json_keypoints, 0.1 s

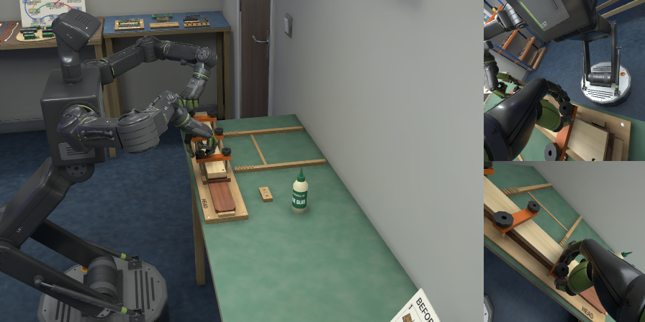R 406 -162 101, 0 0 -100, 99 15 0, 37, tips 15 20 124, 24 73 125, 6 72 125, -10 40 66, -21 39 60. L 408 160 102, 1 -1 -100, 72 70 0, 24, tips 14 -27 124, 24 -66 126, 6 -67 125, -10 -43 56, -22 -42 51. Base. Camera 234 -1685 916, 17 86 -48, 98 -20 0
{"right": {"points": [405.7, -161.7, 221.0, 377.3, -166.1, 101.1, 433.8, -157.7, 101.0], "thumb": [14.6, 20.5, 123.9], "index": [24.1, 72.7, 125.4], "middle": [5.9, 72.4, 125.5], "ring": [-9.9, 40.1, 66.0], "little": [-21.4, 39.3, 59.7]}, "left": {"points": [406.7, 160.8, 222.1, 423.4, 175.1, 102.0, 391.7, 144.1, 102.1], "thumb": [14.2, -27.0, 124.2], "index": [23.8, -66.0, 125.5], "middle": [6.1, -66.7, 125.3], "ring": [-10.1, -43.4, 55.6], "little": [-21.9, -41.9, 51.2]}, "base": [0.0, 0.0, 0.000]}

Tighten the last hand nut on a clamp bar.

{"right": {"points": [405.7, -162.0, 221.3, 377.2, -166.3, 101.4, 433.7, -157.9, 101.3], "thumb": [14.8, 20.6, 123.9], "index": [24.1, 72.8, 125.3], "middle": [5.8, 72.8, 125.0], "ring": [-10.0, 39.8, 66.3], "little": [-21.2, 39.3, 59.8]}, "left": {"points": [406.9, 159.5, 221.1, 422.1, 162.8, 101.2, 393.6, 155.6, 101.0], "thumb": [12.2, -33.0, 123.2], "index": [23.8, -63.1, 124.5], "middle": [6.0, -64.7, 124.3], "ring": [-10.3, -43.7, 55.3], "little": [-21.2, -41.0, 52.0]}, "base": [-0.1, 0.0, 0.000]}
